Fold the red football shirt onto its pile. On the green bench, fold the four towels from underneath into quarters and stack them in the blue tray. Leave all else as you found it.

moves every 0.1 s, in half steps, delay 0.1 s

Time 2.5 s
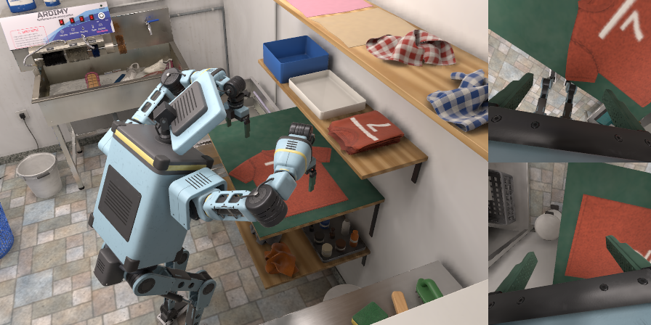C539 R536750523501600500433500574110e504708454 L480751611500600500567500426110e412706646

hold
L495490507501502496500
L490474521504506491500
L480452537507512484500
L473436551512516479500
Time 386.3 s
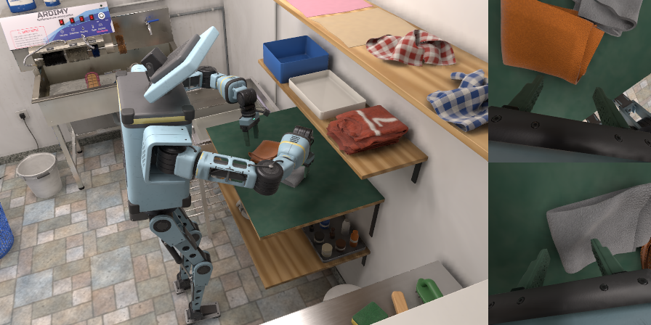C539 R543791582496599512422489561066e507729508 L493780630509597478454484412079e441730700

R500530502497500513500 L454488533500502482500
R500534502497500507500 L456490532498504482505
R500532500 L456494532498504480500
R500524502e499504506 L455494535498502480504
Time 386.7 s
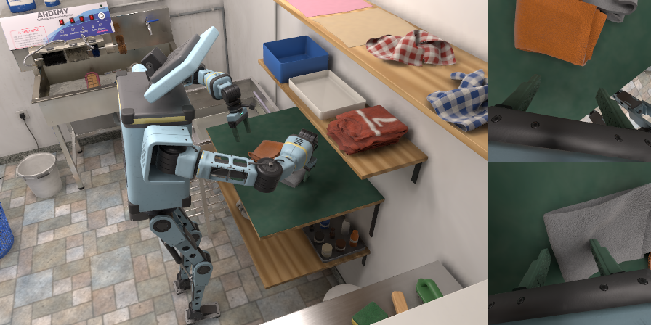C539 R543797583488599509423484561063e507732515 L484777637523595477451491413089e426729710

Re500498502 L455494537496502480500
R500506500 L455496537496504480505
L457496536496504482500
L456496534498504482500
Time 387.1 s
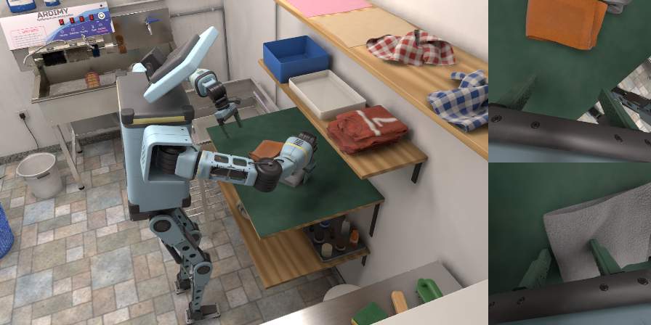C539 R543799583488599510422484561063e507732516 L474776645536589474448496415098e406726718

L465496528498502484500
L478498521498502490500
L490500512497502497500
L499500504498500498503
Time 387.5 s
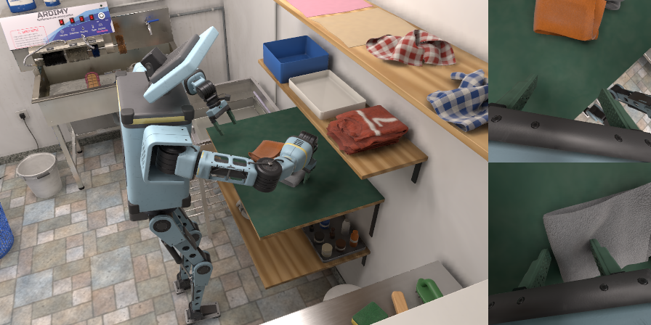C539 R543799583488599510423484561063e507732515 L467776651544585472446500416098e389721720

L502500502500500500500
hold
L500500500
L500500500
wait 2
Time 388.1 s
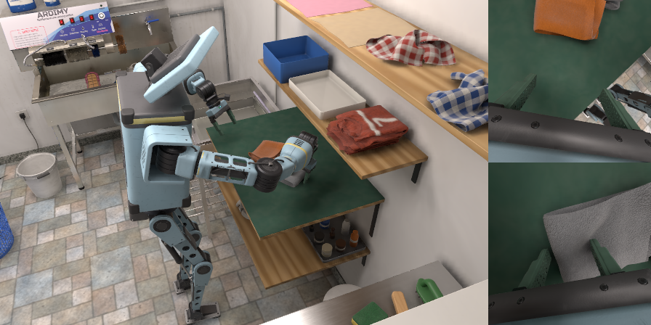C539 R543799583487599510423484561063e507733515 L467776651544585471446500416101e388721720

hold
R498504502500500500496
R497502505502500502500
R497502503502502502496
R495504505503502503500
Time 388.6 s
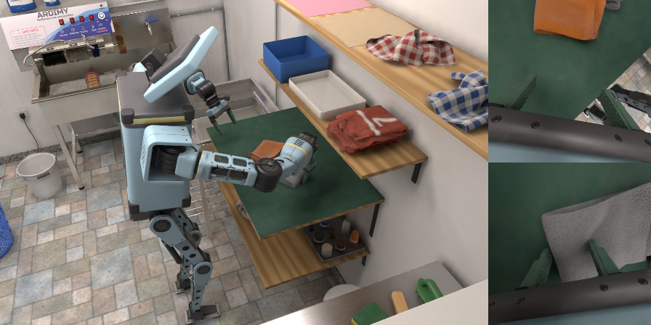C539 R543799583486598511423482561055e507733515 L467776651544585471446500416101e388721720

R495504505503500503496
R493502506503500503500
R493502506503500503496
R491502506503500505500
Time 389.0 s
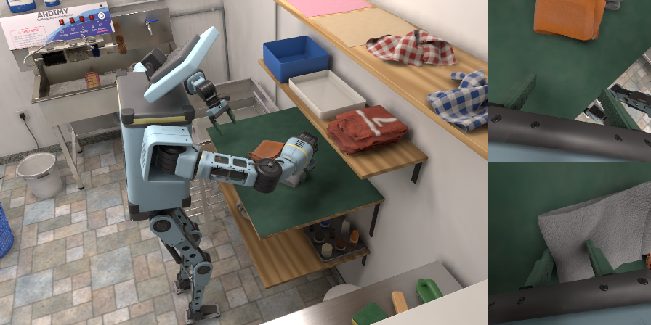C539 R542799584484598513423479561047e507733515 L467776651544585471446500416101e388721720

R493502506503500505496
R491502506506500507500
R491500506506500509496
R493500506506500509500
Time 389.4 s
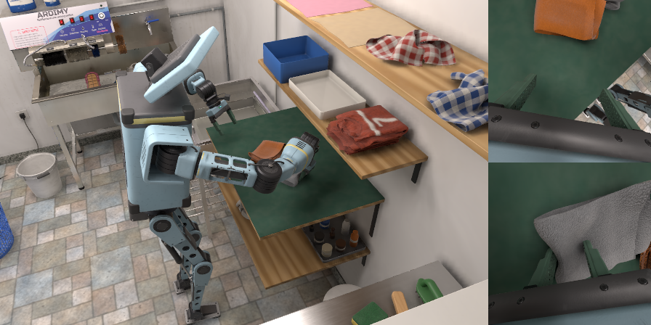C539 R541799585479596517424473560039e506734516 L467776651544585471446500416101e388721720

R493502506503500505496
R493502506
R493502506500500500496
R493504506
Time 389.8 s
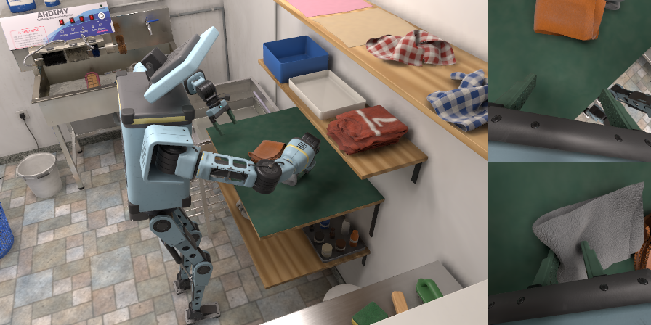C539 R539799586476595519425470559032e506735516 L467776651544585471446500416101e388721720

R495504503500500500496
hold
R498502500500500500496
hold
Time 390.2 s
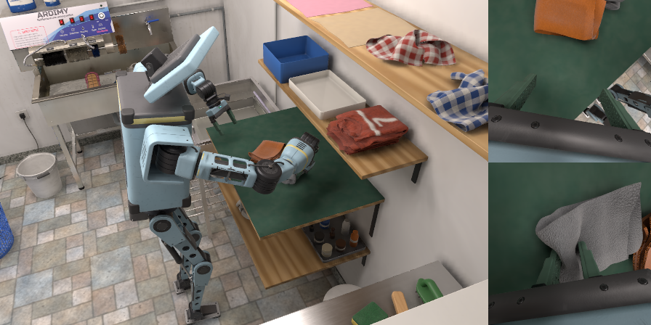C539 R539799587476595519425470559025e506735516 L467776651544585471446500416101e388721720

R500504498500500500496
hold
R500504498500500500496
hold
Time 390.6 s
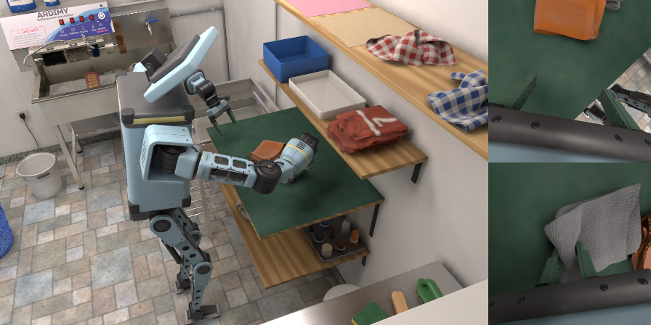C539 R539798587476595519425470559020e506735516 L467776651544585471446500416101e388721720

R498498500502502498496
R495488503505504495500
R487476507509506494496
R480462513514508491500
